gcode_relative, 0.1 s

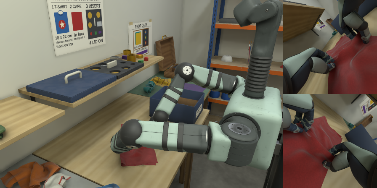R 494 -66 12, 6 2 -100, 57 -82 2, 19, tips 13 26 103, 17 57 105, 4 59 104, -11 55 102. L 586 -3 19, 13 -43 -90, -48 76 -43, 0, tips 14 -38 102, 18 -49 106, 3 -48 105, -10 -43 103. Base. Camera 55 798 693, 45 -81 -39, -87 -48 0

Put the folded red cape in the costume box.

T1 G91 G1 X0.0 Y0.0 Z0.0 A0.0 B0.0 C0.0 S32.2
T1 M100 (thumb) -0.1 -3.5 1.1
T1 M100 (index) 0.0 2.0 1.0
T1 M100 (middle) 0.0 2.3 1.0
T1 M100 (ring) 0.0 4.0 0.0
